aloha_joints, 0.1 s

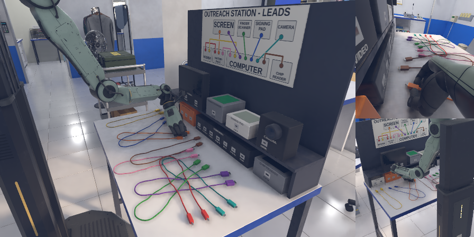R joints -19 19 63 -43 -93 145, 612 6 -2, 41 -18 -89, -41 -91 0, 2, tips 23 40 128, 25 70 131, 8 52 89, -14 49 80. Torso joints 736. Camera 172 -937 566, 35 84 -42, 92 -39 -1
[-0.340, 0.334, 1.096, -0.751, -1.625, 2.532, 0.01, 0.023, 0.040, 0.128, 0.025, 0.070, 0.131, 0.008, 0.052, 0.089, -0.014, 0.049, 0.080, 0.736]

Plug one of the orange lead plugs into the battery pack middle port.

[-0.342, 0.333, 1.102, -0.751, -1.630, 2.529, 0.00, 0.023, 0.046, 0.125, 0.026, 0.063, 0.127, 0.008, 0.052, 0.087, -0.014, 0.049, 0.078, 0.736]
